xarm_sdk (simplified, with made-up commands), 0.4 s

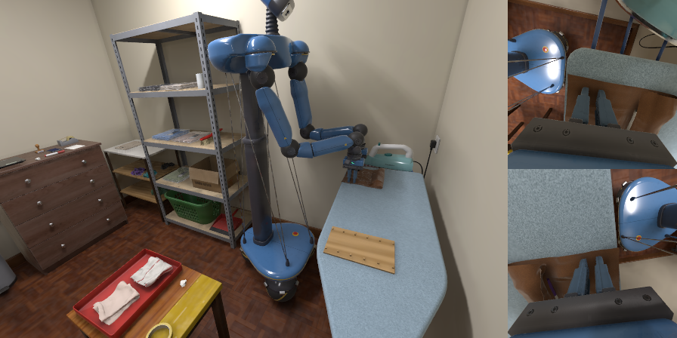R 467 -10 892, 1 0 -100, -100 -2 -1, 16. L 463 152 892, 1 0 -100, 100 2 1, 16. Base. Camera 617 -1172 1476, -50 76 -41, 85 52 -8
right.set_servo_cartesian([467.1, -9.9, 892.5, -179.6, 0.2, -88.6])
right.set_gripper_position(141)
left.set_servo_cartesian([463.4, 151.6, 892.5, 179.6, -0.2, 91.2])
left.set_gripper_position(146)
base.move(0.0, 0.0, 0.0)

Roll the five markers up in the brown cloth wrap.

right.set_servo_cartesian([454.5, -10.1, 889.2, -179.9, 0.2, -88.7])
right.set_gripper_position(145)
left.set_servo_cartesian([451.4, 152.2, 890.1, 179.9, -0.2, 91.1])
left.set_gripper_position(149)
base.move(0.1, 0.0, 0.0)
